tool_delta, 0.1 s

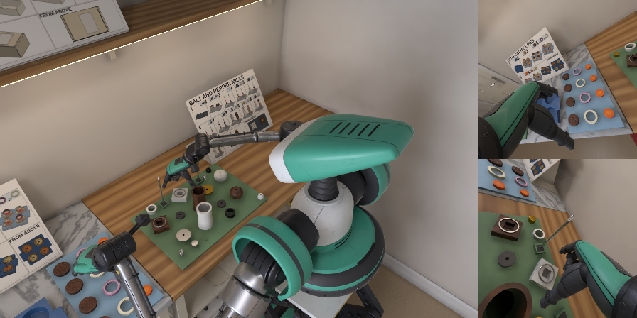R -234 969 964, 0 100 0, -100 0 0, 71, tips 15 -12 123, 15 105 124, 6 44 75, -10 40 66, -21 39 60. L -334 798 481, 0 100 0, 88 0 -47, 96, tips 15 12 123, 21 -106 124, 4 -106 125, -13 -107 122, -28 -104 102. Base. Camera 1037, 0 65 76, 100 0 0

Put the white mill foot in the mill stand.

R500500500500500500485t500511501i500488501m500499500r500501500l500500500 L500500500 B500500500
